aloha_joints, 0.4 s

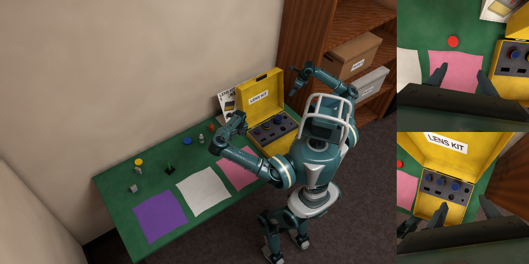R joints 82 56 -52 104 87 -105 13, 479 -279 316, 27 13 -95, 51 -86 3, 73. L joints 112 36 -116 104 99 -71 56, 469 149 172, 10 -1 -99, -14 -99 -1, 70. Torso joints 432. Base. Camera -551 927 1764, 57 -29 -77, -52 -85 -7
[1.949, 0.634, -2.016, 1.821, 1.730, -1.245, 0.969, 0.63, 1.436, 0.983, -0.902, 1.809, 1.520, -1.840, 0.232, 0.66, 0.432, 0.000, 0.000, 0.000]

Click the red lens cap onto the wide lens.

[1.947, 0.634, -2.017, 1.821, 1.728, -1.242, 0.970, 0.63, 1.612, 0.939, -1.062, 1.708, 1.562, -1.841, -0.045, 0.73, 0.434, 0.000, 0.000, 0.000]
